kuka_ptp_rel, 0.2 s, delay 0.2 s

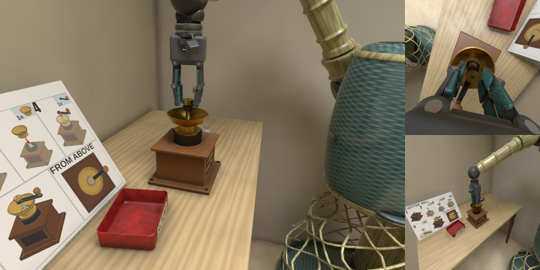R joints 148 0 47 94 -25 -65 145, 650 158 228, 0 0 -100, 100 -3 0, 36. Torso joints 457. Camera 559 778 388, 8 -92 -39, -99 -10 3

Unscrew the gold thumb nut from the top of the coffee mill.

PTP_REL {A1 0.11, A2 -0.12, A3 -0.01, A4 0.05, A5 0.08, A6 0.03, A7 0.43}
